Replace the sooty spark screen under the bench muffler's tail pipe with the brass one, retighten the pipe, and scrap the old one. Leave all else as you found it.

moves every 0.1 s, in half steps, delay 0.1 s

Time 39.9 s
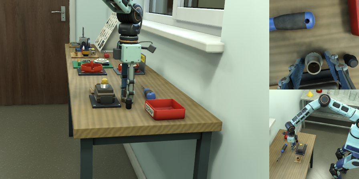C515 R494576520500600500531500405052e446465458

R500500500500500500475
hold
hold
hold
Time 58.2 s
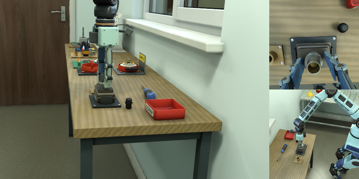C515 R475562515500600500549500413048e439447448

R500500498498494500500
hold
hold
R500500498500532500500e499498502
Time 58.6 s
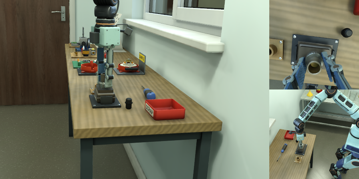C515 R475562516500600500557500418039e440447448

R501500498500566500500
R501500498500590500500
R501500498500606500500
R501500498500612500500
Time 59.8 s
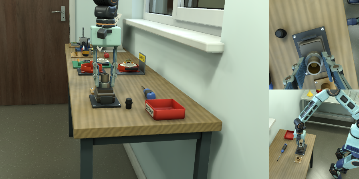C515 R475563515499600500401499489038e432436463

R499500496500616498500
R499500496500612500500
R499500496500612500500
R499500496500614500500
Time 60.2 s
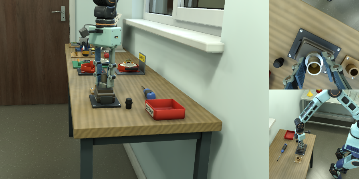C515 R474563515500600501425499566038e428433470

R497500497500616500500
R497500497500612500500
R498500499500614500500
R498500499500614500500
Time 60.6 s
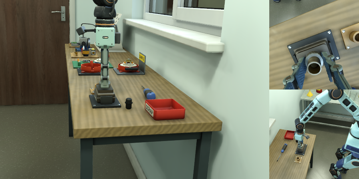C515 R474563515500600500488500599038e423431478

R498500499502612500500
R498500499502614500500
R498500499502612500500e484500527
R498500499502612500500
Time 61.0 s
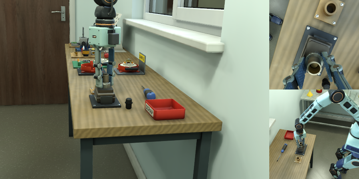C515 R474563515500600500573500568038e419431487

R498500499502614500500
R500500500500614500500
R500500500500616500500
R500500500500614500500
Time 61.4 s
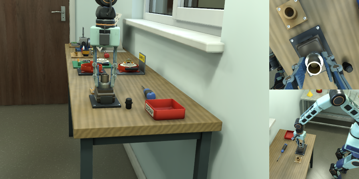C515 R474563515499600500600501492038e416432493

R500500500500610500500
R500500500500596500500
R500500500500578500500
R500498500500548498500
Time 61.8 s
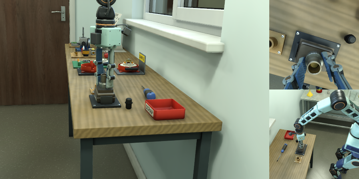C515 R474563515499600500565500424039e412433500

R500500500500520498500
hold
R500500500500502500500
R500500500500502500513
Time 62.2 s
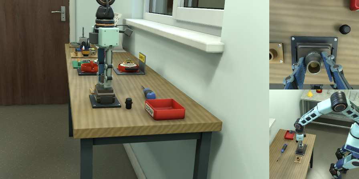C515 R474563515500600500548500412038e411434502

hold
hold
hold
R500494500
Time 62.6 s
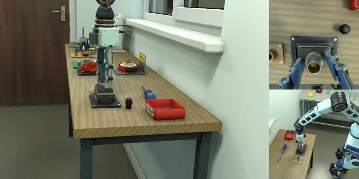C515 R474563515500600500548500412052e411434502

R500468500
R502436500
R505410497
R514404488500500500486
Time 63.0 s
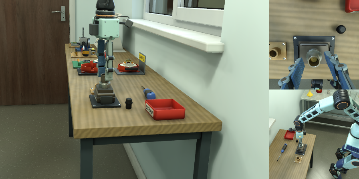C515 R475554515500600500548500412052e408430501

R542426469
R570460450
R579512443
R573552447
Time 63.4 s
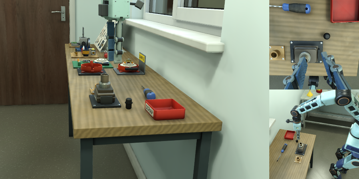C515 R485541507500600500548500412038e408426496

R552582462
R535596477
R518590489
R507572496
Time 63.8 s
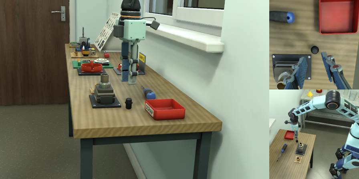C515 R496558500499600500548500412038e422438494

R501540498
hold
hold
hold
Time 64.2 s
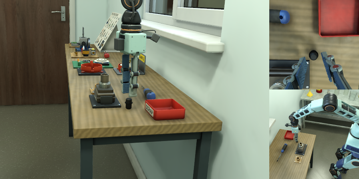C515 R496566499500600500548500412038e425444495

hold
hold
R500518500500500500495
R500532502
R500534500
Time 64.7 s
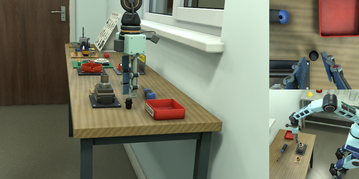C515 R496568500500600500548500412034e425444495

R502520500
R500510500
R500504500
hold
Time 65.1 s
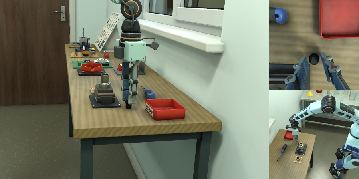C515 R496572500500600500548500412033e427447495

R500500498500500500484
hold
hold
hold
hold
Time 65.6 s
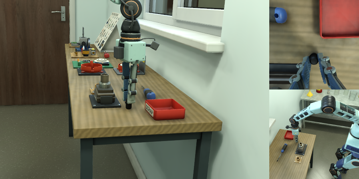C515 R496572500500600500548500412019e427447495

hold
R502476500500500500497
R508452498
R529438491
R549442484
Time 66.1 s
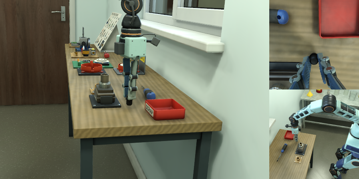C515 R497567499500600500548500412019e426445495

R568460475
R577476470
R581492469
R581504469500500500500
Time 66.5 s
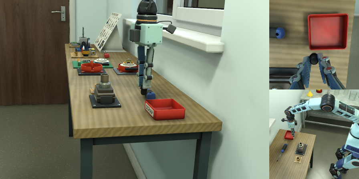C515 R510558495500600500548500412019e431449490

R563516478
R544520485
R521512495
R508504498
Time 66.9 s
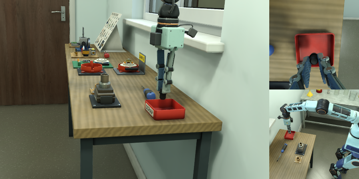C515 R524560489499600500548500412019e441464483

hold
hold
R500524500
R500544500
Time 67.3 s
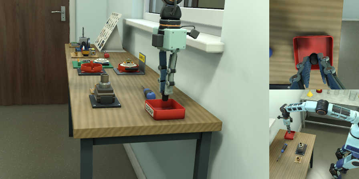C515 R525560489500600500548500412019e441465482

R500552500
R502538500
R500524500
R500512502500500500519
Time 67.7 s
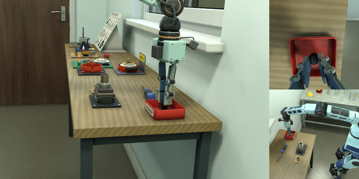C515 R525570489500600500547500412019e443470482

hold
R500502500
hold
hold
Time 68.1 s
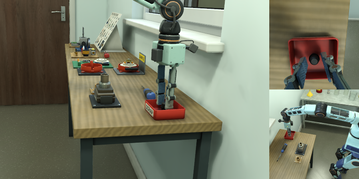C515 R525571489500600500547500412038e443471482

hold
R500478500
R500452500
R498430499
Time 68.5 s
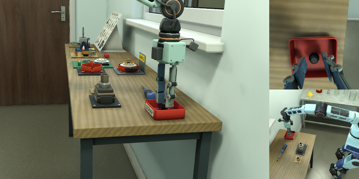C515 R525568489500600500547500412038e443470482

R491422498500500500540
R481420497500500500540
R472426495500500500539
R474440494
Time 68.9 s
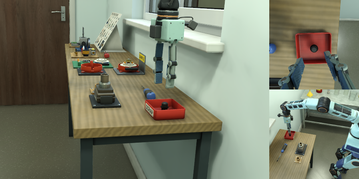C515 R523554489500600500548500412052e439458483

R480454495
R491476496
R498492500
R500502500
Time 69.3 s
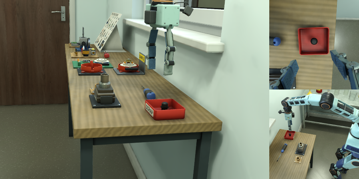C515 R519544488500600500548500412080e434449483

hold
hold
hold
hold
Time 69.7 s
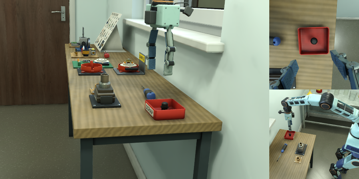C515 R519544488500600500548500412080e434449483

hold
hold
hold
hold
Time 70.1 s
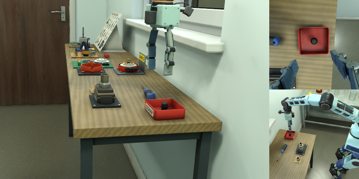C515 R519544488500600500548500412080e434449483

done
